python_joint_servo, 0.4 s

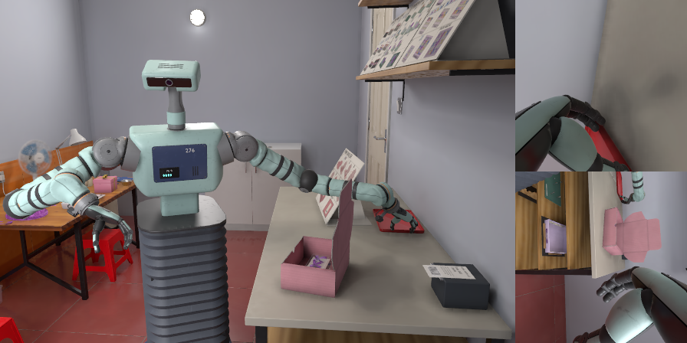R joints 27 63 -10 123 104 -75 -38, 464 -225 173, 54 2 -84, -3 100 0, 56, tips 13 5 105, 18 73 105, 4 74 105. L joints 2 57 29 59 33 -76 38, 245 825 21, -47 25 -85, -52 -85 4, 56, tips 12 -5 105, 18 -73 105, 3 -73 105. Torso joints 225. Base. Camera 1534 -150 573, -94 28 -20, 29 96 -2
right.servo_j([0.478, 1.105, -0.180, 2.148, 1.816, -1.314, -0.661])
right.gripper.move(0.056)
right.move_thumb(0.013, 0.005, 0.105)
right.move_index(0.018, 0.073, 0.105)
right.move_middle(0.004, 0.074, 0.105)
left.servo_j([0.034, 0.996, 0.509, 1.031, 0.576, -1.332, 0.660])
left.gripper.move(0.056)
left.move_thumb(0.012, -0.005, 0.105)
left.move_index(0.018, -0.073, 0.105)
left.move_middle(0.003, -0.073, 0.105)
torso.move(0.225)
base.move(0.000, 0.000, 0.000)

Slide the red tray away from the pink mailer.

right.servo_j([0.479, 1.104, -0.181, 2.146, 1.816, -1.314, -0.662])
right.move_thumb(0.013, 0.004, 0.105)
left.servo_j([-0.030, 1.018, 0.544, 1.030, 0.592, -1.321, 0.624])
left.gripper.move(0.057)
left.move_thumb(0.013, -0.005, 0.105)
left.move_middle(0.003, -0.074, 0.105)
